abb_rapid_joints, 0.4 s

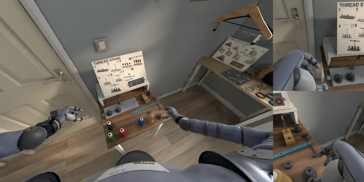R joints 18 65 -71 112 -17 -42 135, 428 -260 84, 26 45 -85, 87 -49 0, 38, tips 15 10 125, 15 82 125, 6 44 74, -10 40 66, -22 39 60. L joints -14 100 -30 142 -5 -42 147, 391 286 271, 28 -50 -82, -87 -50 1, 27, tips 15 -18 124, 15 -76 125, 6 -43 74, -10 -40 66, -21 -40 59. Torso joints 800. Base. Camera 126 -8 766, 63 -7 -77, -10 -99 0
T_ROB_R: MoveAbsJ [17.7,64.9,-70.7,112.3,-16.6,-41.8,135.5], vmax, fine, tool0;
T_ROB_R: g_MoveTo 37.5;
T_ROB_R: Set_thumb [14.9,10.5,124.6];
T_ROB_R: Set_index [15.3,82.4,125.2];
T_ROB_R: Set_middle [5.8,43.6,73.8];
T_ROB_R: Set_ring [-9.8,40.1,65.9];
T_ROB_R: Set_little [-21.6,38.8,59.7];
T_ROB_L: MoveAbsJ [-13.5,100.1,-30.0,142.0,-5.3,-41.7,147.2], vmax, fine, tool0;
T_ROB_L: g_MoveTo 26.6;
T_ROB_L: Set_thumb [15.2,-17.8,124.0];
T_ROB_L: Set_index [15.1,-75.5,125.2];
T_ROB_L: Set_middle [6.1,-43.2,73.8];
T_ROB_L: Set_ring [-9.8,-40.2,66.2];
T_ROB_L: Set_little [-21.1,-39.6,59.2];
Set_torso [800.1];
Set_base [0.0,0.0,0.0];

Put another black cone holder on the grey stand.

T_ROB_R: MoveAbsJ [18.9,61.1,-72.8,109.1,-18.1,-43.0,136.6], vmax, fine, tool0;
T_ROB_R: g_MoveTo 30.9;
T_ROB_R: Set_thumb [14.9,14.5,124.6];
T_ROB_R: Set_index [15.3,77.4,125.1];
T_ROB_R: Set_middle [5.8,43.6,73.9];
T_ROB_R: Set_ring [-9.8,40.5,65.7];
T_ROB_R: Set_little [-21.5,38.6,58.9];
T_ROB_L: MoveAbsJ [-13.5,100.2,-30.0,142.0,-5.3,-41.7,147.3], vmax, fine, tool0;
T_ROB_L: g_MoveTo 26.9;
T_ROB_L: Set_thumb [15.3,-17.5,124.0];
T_ROB_L: Set_index [15.1,-75.2,125.1];
T_ROB_L: Set_middle [6.1,-43.2,73.9];
T_ROB_L: Set_ring [-9.9,-40.2,66.0];
T_ROB_L: Set_little [-21.6,-39.6,58.7];
Set_base [0.2,0.0,0.0];
